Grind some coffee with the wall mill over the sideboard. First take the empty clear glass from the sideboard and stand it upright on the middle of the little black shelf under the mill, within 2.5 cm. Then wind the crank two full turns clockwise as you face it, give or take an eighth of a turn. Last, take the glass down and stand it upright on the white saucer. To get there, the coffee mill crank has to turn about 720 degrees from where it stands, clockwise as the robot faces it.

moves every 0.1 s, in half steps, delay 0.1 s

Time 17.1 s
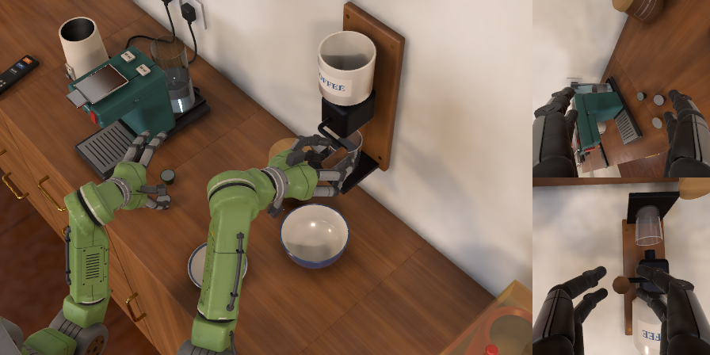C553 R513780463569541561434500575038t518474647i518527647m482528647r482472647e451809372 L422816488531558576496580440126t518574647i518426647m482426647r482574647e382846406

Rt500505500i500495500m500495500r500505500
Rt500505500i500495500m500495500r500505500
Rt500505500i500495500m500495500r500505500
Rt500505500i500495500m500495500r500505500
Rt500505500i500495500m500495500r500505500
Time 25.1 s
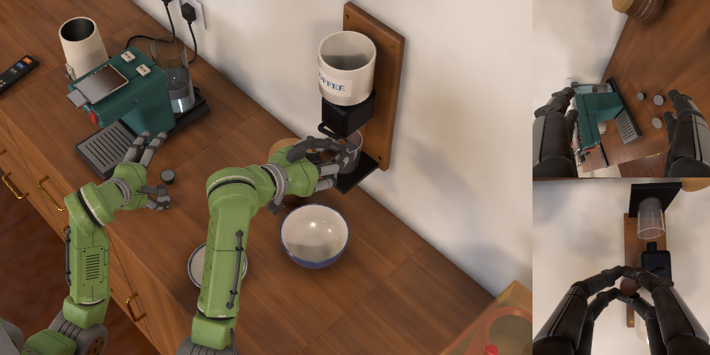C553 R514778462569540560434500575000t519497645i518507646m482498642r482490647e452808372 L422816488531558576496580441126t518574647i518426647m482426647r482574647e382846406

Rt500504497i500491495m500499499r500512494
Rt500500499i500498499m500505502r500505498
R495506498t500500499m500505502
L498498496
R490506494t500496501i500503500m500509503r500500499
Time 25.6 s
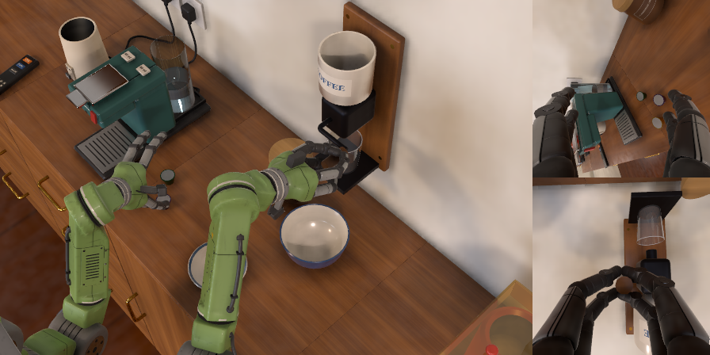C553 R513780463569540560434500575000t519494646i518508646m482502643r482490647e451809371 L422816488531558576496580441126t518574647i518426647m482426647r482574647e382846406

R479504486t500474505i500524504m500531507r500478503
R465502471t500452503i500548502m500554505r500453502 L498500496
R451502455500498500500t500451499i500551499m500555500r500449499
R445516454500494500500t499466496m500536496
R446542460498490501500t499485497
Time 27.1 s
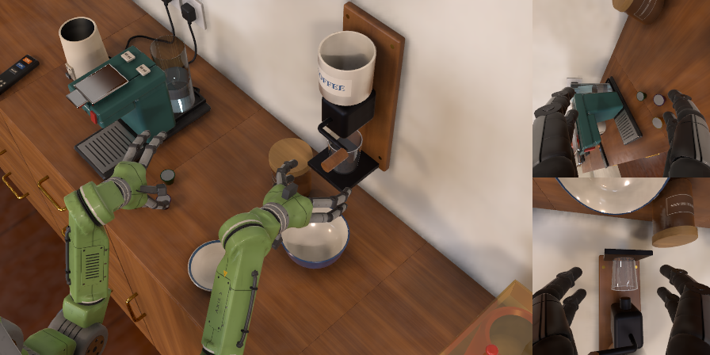C553 R508811474552541575418500557110t518437647i518563646m482563647r482437646e451826363 L422816488531558576496580440126t518574647i518426647m482426647r482574647e382846406

R516498519
hold
hold
hold
hold
R508500516t500504500i500494500m500495500r500506500
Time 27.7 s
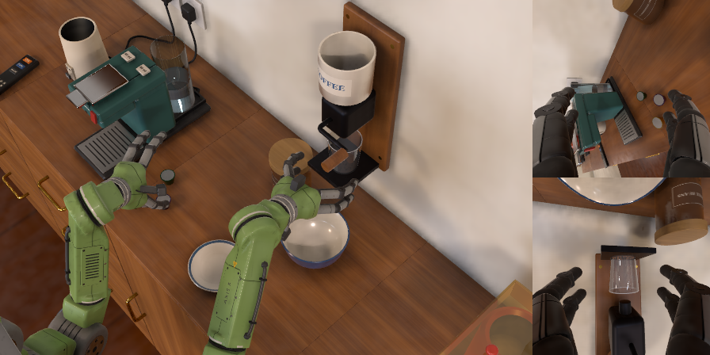C553 R509811476552541575418500557110t518437647i518563646m482563647r482437646e452823364 L422816488531558576496580440126t518574647i518426647m482426647r482574647e382846406

R520502535
R527502545t500504500i500494500m500495500r500506500
R530504546t500503500i500494500m500495500r500506500
R527500540i500494500m500495500r500506500
R524498530t500502500i500494500m500495500r500506500
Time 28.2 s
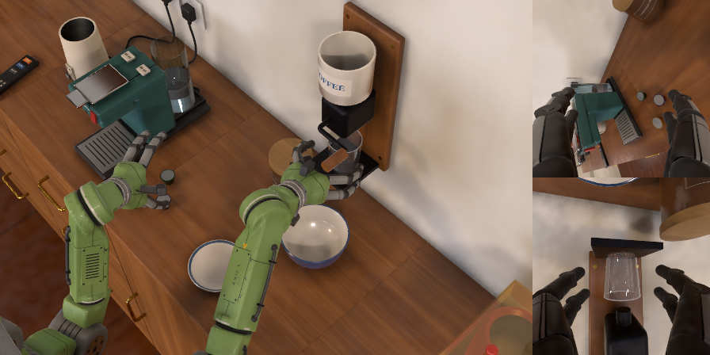C553 R516812488552541575418500557097t518442647i518555646m482556647r482445646e456810371 L422816488531558576496580440126t518574647i518426647m482426647r482574647e382846406

R520498521t500503500i500494501m500495500r500506501
R513500513t500504500i500494501m500495500r500506501
R505500502t500505500i500494500m500495500r500506500
Rt500505500i500495500m500495500r500505500
Rt500504500i500495500m500495500r500505500
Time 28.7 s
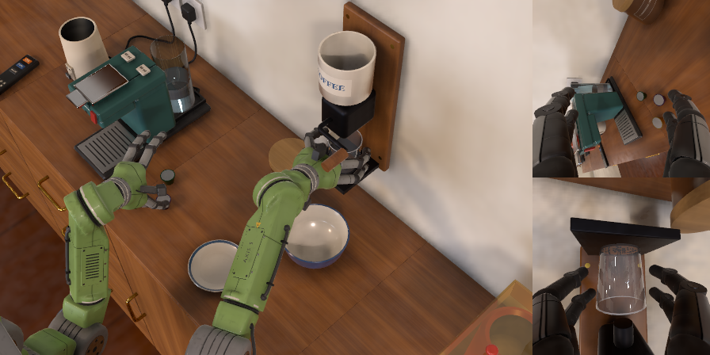C553 R520811494552541575418500557082t518448647i518546647m482549647r482454647e458801374 L422816488531558576496580440126t518574647i518426647m482426647r482574647e382846406

Rt500504500i500495500m500495500r500505500
Rt500504500i500495500m500495500r500505500
Rt500505500i500495500m500495500r500505500
Rt500505500i500495500m500495500r500505500
Rt500505500i500495500m500495500r500505500
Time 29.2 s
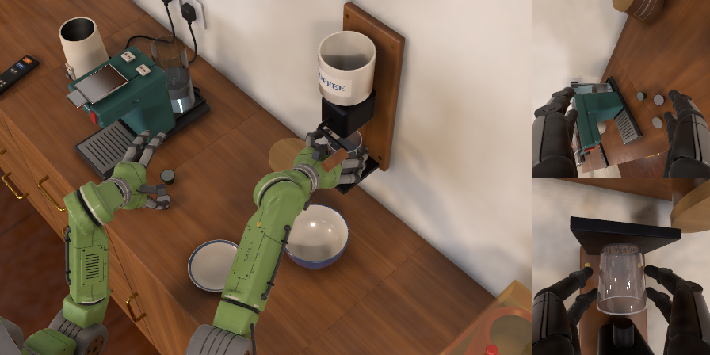C553 R520811494552541575418500557069t518454647i518539647m482542647r482460647e458801374 L422816488531558576496580440126t518574647i518426647m482426647r482574647e382846406

Rt500505500i500500499m500495500r500500499
Rt500505500i500501500m500501500r500500499
Rt500505500i500501500m500501500r500501500
Rt500505500r500501500
Rt500505500
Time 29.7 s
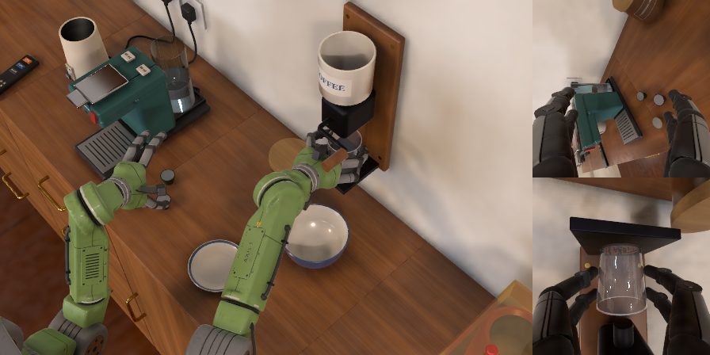C553 R520811494552541575418500557061t518462647i518539647m482541647r482460646e458801374 L422816488531558576496580440126t518574647i518426647m482426647r482574647e382846406

Rt500501500
Rt500504499i500491499m500491499r500508499
Rt500510498i500483497m500483498r500516498
Rt500515497i500477495m500477496r500522496
Ri500479496
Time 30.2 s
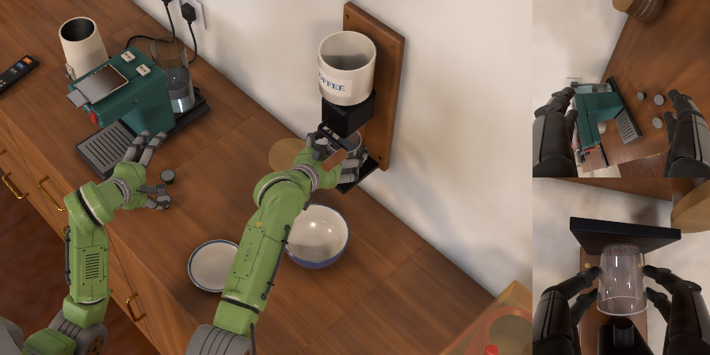C553 R520811494552541575418500557057t518464646i518537646m482539646r482462646e458801374 L422816488531558576496580440126t518574647i518426647m482426647r482574647e382846406

R496496487
R493488481
R487482473
R473486455
R461494439
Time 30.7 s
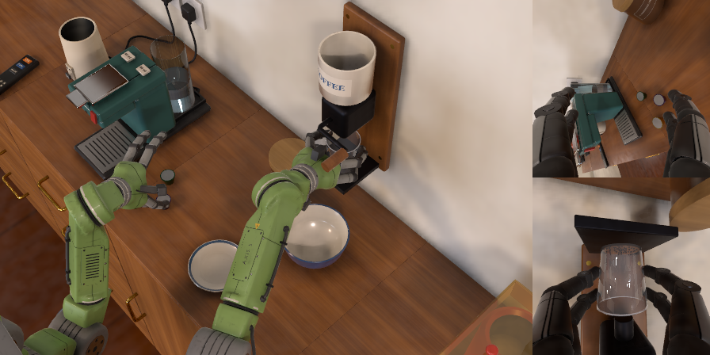C553 R519809492552541575418500557056t518465646i518537646m482539646r482462646e457808372 L422816488531558576496580440126t518574647i518426647m482426647r482574647e382846406

R448498423
R442498415
R433504415500496500500
R427510420500490500500
R419520436498488501500
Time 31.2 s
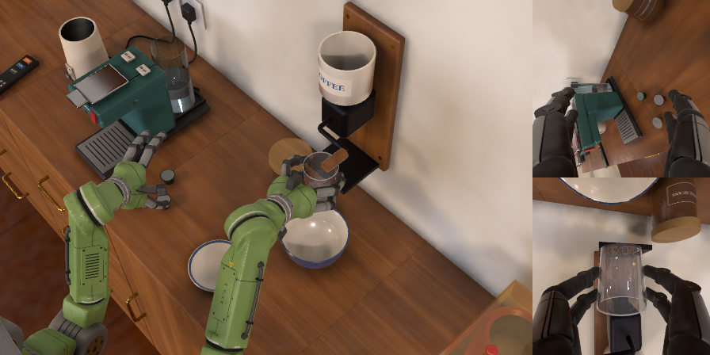C553 R501810469549540577416500554056t518465646i518537646m482539646r482462646e449829360 L422816488531558576496580440126t518574647i518426647m482426647r482574647e382846406

R411528453498486501500
R403536463500486500500
R401540471500486500500
R400540474500486500500
R401540476500486500500
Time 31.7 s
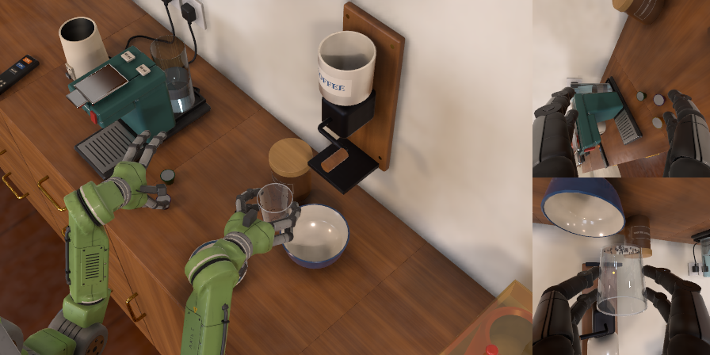C553 R479818461540541582410500544056t518465646i518537646m482539646r482462646e438842348 L422816488531558576496580440126t518574647i518426647m482426647r482574647e382846406

R405544476500486500500
R410548476500486500500
R424552478500486500500
R440554483500488500500
R458556488500490500500
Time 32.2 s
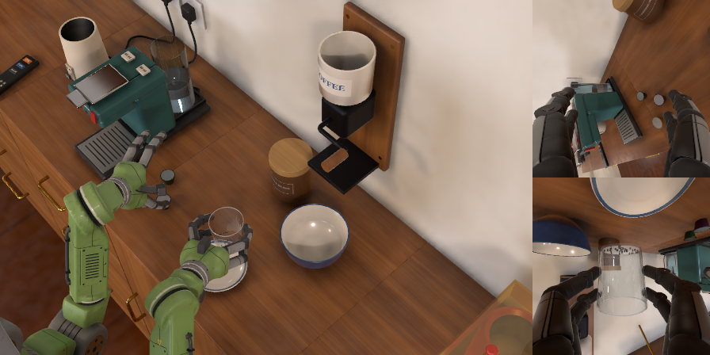C553 R455831455529541587405500532056t518465646i518537646m482539646r482462646e431851337 L422816488531558576496580440126t518574647i518426647m482426647r482574647e382846406

R470554490
R485546492501496502500
R493534495
R496518497
R498508496
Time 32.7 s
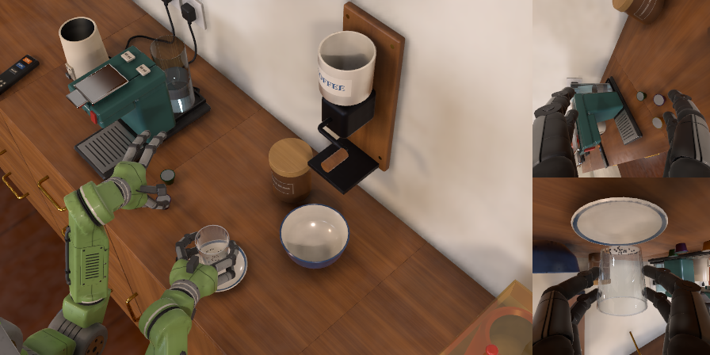C553 R451842454526541588404500529056t518465646i518537646m482539646r482462646e430854331 L422816488531558576496580440126t518574647i518426647m482426647r482574647e382846406

R498502496
hold
hold
hold
R500510496
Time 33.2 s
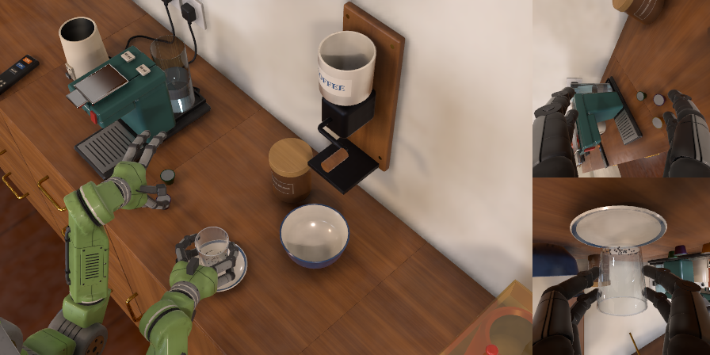C553 R451842454526541588404500529056t518465646i518537646m482539646r482462646e430854331 L422816488531558576496580440126t518574647i518426647m482426647r482574647e382846406

R500520496
R500526496
R498522496
R498520496501500497500
R498516496
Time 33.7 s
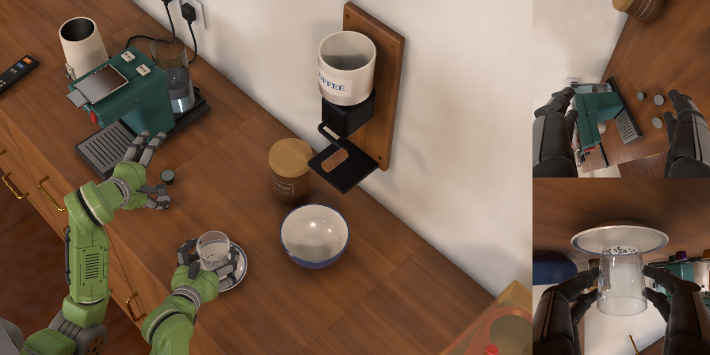C553 R451847454526541588404500529056t518465646i518537646m482539646r482462646e430855328 L422816488531558576496580440126t518574647i518426647m482426647r482574647e382846406

R498512496
R499508498
hold
R500502496
hold
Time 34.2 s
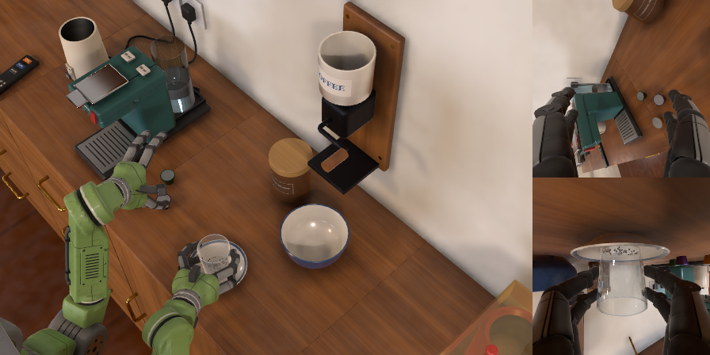C553 R451850454527540588404501529056t518465646i518537646m482539646r482462646e430856327 L422816488531558576496580440126t518574647i518426647m482426647r482574647e382846406

hold
R498504496t500510498i500485498m500484498r500516498
Rt500504500i500495500m500495500r500505500
Rt500499500i500501500m500501500r500499500
Rt500499500i500501500m500501500r500499500
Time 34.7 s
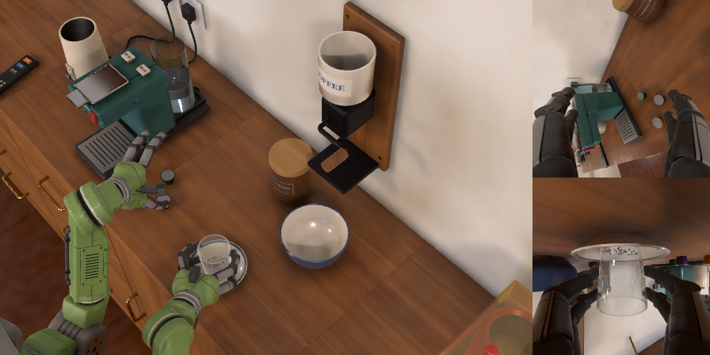C553 R451850454527540588404501529058t518464647i518538647m482540647r482461646e430856327 L422816488531558576496580440126t518574647i518426647m482426647r482574647e382846406

R499504498t500498500i500502500m500502500r500498500
Rt500498500i500502500m500502500r500498500
Rt500493500i500505500m500505500r500495500
Rt500488500i500510500m500510500r500490500
Rt500486500i500513500m500513500r500487500
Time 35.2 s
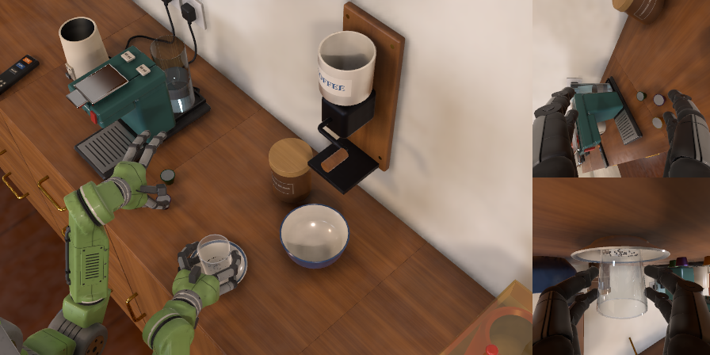C553 R451850454527540588404501529068t518458647i518542647m482544647r482457646e430856327 L422816488531558576496580440126t518574647i518426647m482426647r482574647e382846406

R497498495m500509500r500491500
R495486485m500504500
R491472473
R490456462
R487444455
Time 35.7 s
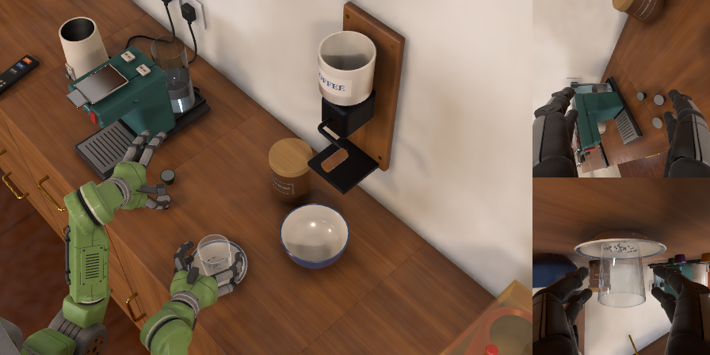C553 R450846451526540588404501529091t518446647i518553647m482554647r482447647e429856325 L422816488531558576496580440126t518574647i518426647m482426647r482574647e382846406

R486432454
R487424455
R488426463
R490432471
R493444477
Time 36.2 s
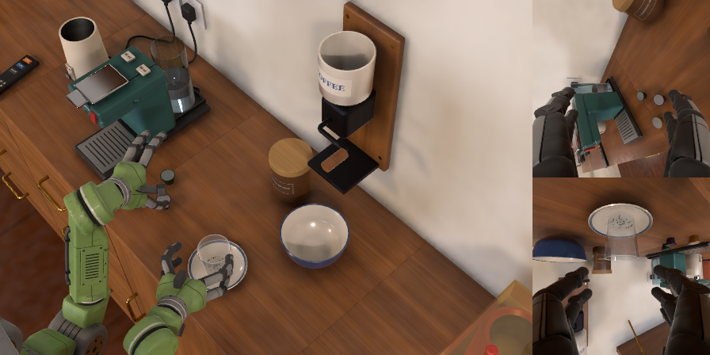C553 R447828440526540588404501528091t518446647i518553647m482554647r482446647e428854327 L422816488531558576496580440126t518574647i518426647m482426647r482574647e382846406

R495454480
R496474488
hold
hold
hold
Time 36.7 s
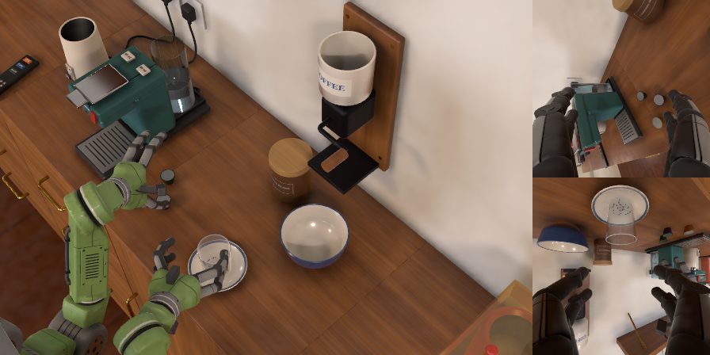C553 R446820438526540588404501529091t518446647i518553647m482554647r482446647e428852330 L422816488531558576496580440126t518574647i518426647m482426647r482574647e382846406

R498500496
hold
hold
hold
hold
